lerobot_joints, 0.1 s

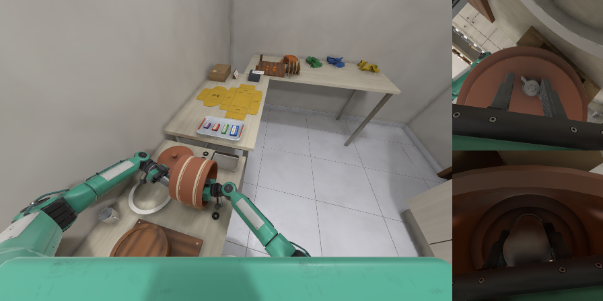R joints 11 0 -38 80 83 -42 121, 499 184 82, 19 96 -18, -90 25 37, 49. L joints 41 43 -62 63 128 -92 98, 514 265 86, -44 -82 -37, 83 -22 -52, 38. Torso joints 700. Base. Head 0 48. Camera 133 2 769, 67 0 -75, 0 -100 0
{"right_j1.pos": 10.8, "right_j2.pos": 0.3, "right_j3.pos": -37.9, "right_j4.pos": 80.2, "right_j5.pos": 83.0, "right_j6.pos": -42.1, "right_j7.pos": 121.1, "right_grip.pos": 45, "left_j1.pos": 40.7, "left_j2.pos": 43.5, "left_j3.pos": -61.9, "left_j4.pos": 63.2, "left_j5.pos": 128.1, "left_j6.pos": -92.0, "left_j7.pos": 98.2, "left_grip.pos": 34, "t1.pos": 700.2, "forward.pos": 0.0, "left.pos": 0.0, "turn_left.pos": 0.0, "pan.pos": 0.0, "tilt.pos": 48.0}

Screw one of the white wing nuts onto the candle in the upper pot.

{"right_j1.pos": 11.1, "right_j2.pos": 0.3, "right_j3.pos": -38.1, "right_j4.pos": 79.9, "right_j5.pos": 82.9, "right_j6.pos": -42.3, "right_j7.pos": 121.3, "right_grip.pos": 36, "left_j1.pos": 41.1, "left_j2.pos": 42.3, "left_j3.pos": -61.9, "left_j4.pos": 61.5, "left_j5.pos": 128.0, "left_j6.pos": -92.4, "left_j7.pos": 97.6, "left_grip.pos": 29, "t1.pos": 700.4, "forward.pos": 0.2, "left.pos": 0.0, "turn_left.pos": 0.0, "pan.pos": 0.0, "tilt.pos": 48.0}
